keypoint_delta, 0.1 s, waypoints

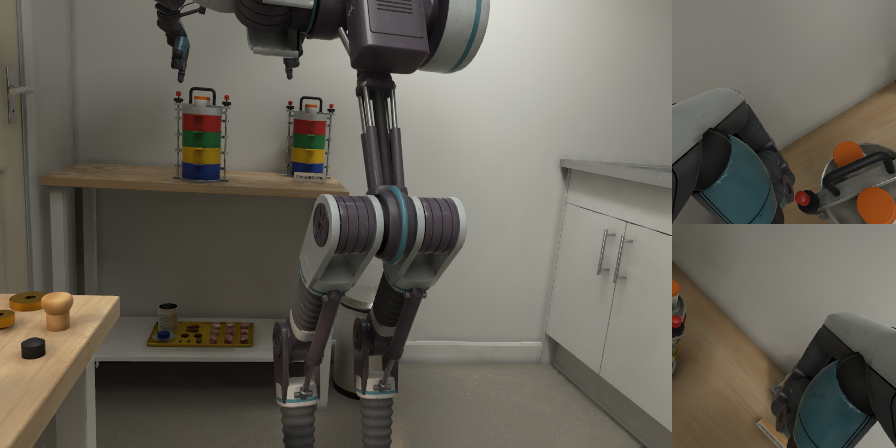R -145 -106 1746, 1 100 -1, -41 1 91, 0, tips 29 53 100, 26 59 153, 8 54 93. L -488 -75 1739, 0 100 0, 14 0 -99, 0, tips 31 -57 101, 25 -66 156, 8 -54 94. Base. Camera 1023, 1 20 98, 100 -7 0

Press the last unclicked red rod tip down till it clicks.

R500500500t500501500i500501500m500500500 L499508493498500514498498514t498502499i501507498m500500499 B500500500
